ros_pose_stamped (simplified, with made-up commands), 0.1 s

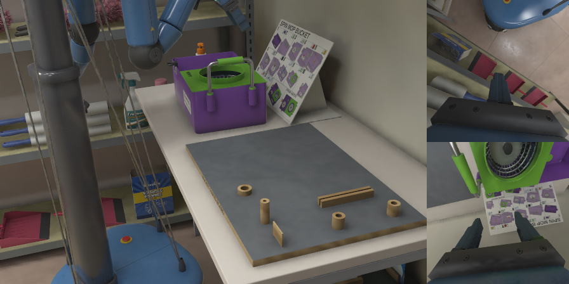R 415 -227 1144, 48 -17 -86, 38 93 3, 70. L 73 431 671, 0 0 -100, -100 -3 0, 0. Base. Camera -608 -1446 1487, 53 73 -43, 79 -61 -6
right_pose: {position: {x: 0.4154, y: -0.2273, z: 1.1440}, orientation: {x: 0.190, y: 0.945, z: -0.035, w: 0.263}}
right_gripper: {position: 0.0704}
left_pose: {position: {x: 0.0726, y: 0.4310, z: 0.6713}, orientation: {x: -0.718, y: 0.697, z: 0.001, w: 0.001}}
left_gripper: {position: 0.0000}
base: {forward: 0.0000, left: 0.0000, turn_left: 0.000}

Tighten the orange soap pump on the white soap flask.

right_pose: {position: {x: 0.4253, y: -0.2050, z: 1.1379}, orientation: {x: 0.138, y: 0.956, z: -0.043, w: 0.257}}
right_gripper: {position: 0.0564}
left_pose: {position: {x: 0.0730, y: 0.4314, z: 0.6710}, orientation: {x: -0.718, y: 0.697, z: 0.001, w: 0.000}}
base: {forward: 0.0002, left: 0.0001, turn_left: 0.000}
